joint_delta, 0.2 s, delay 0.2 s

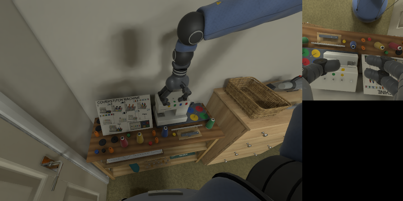R joints 132 46 -124 138 -68 17 86, 533 -235 430, 0 0 -100, 0 100 0, 49, tips 0 -36 160, 15 35 161, -15 35 161. Torso joints 823. Base. Camera 136 -20 881, 68 -15 -71, -22 -98 0

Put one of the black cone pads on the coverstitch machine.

R500500500501500500501501t500500500i500500500m500500500 B509517489
